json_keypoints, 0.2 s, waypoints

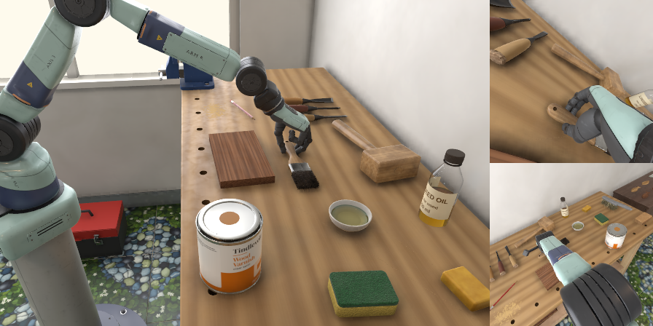R 493 -512 15, -1 0 -100, 68 -73 -1, 21, tips 15 28 124, 25 65 125, 7 64 125, -9 40 58, -21 39 53. Camera -278 -934 510, 68 51 -53, 60 -80 1
{"arm": {"points": [493.5, -512.4, 134.7, 478.5, -497.2, 14.9, 506.6, -527.5, 14.6], "thumb": [14.8, 27.9, 124.3], "index": [24.5, 64.7, 125.2], "middle": [7.2, 63.6, 125.3], "ring": [-9.4, 40.0, 58.2], "little": [-21.0, 39.2, 52.8]}}

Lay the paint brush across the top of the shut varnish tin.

{"arm": {"points": [492.5, -512.9, 151.9, 482.5, -503.1, 31.9, 500.6, -522.6, 31.8], "thumb": [18.8, 63.4, 109.3], "index": [21.5, 47.1, 119.1], "middle": [5.5, 45.6, 117.1], "ring": [-10.4, 41.0, 56.5], "little": [-20.9, 40.1, 52.0]}}
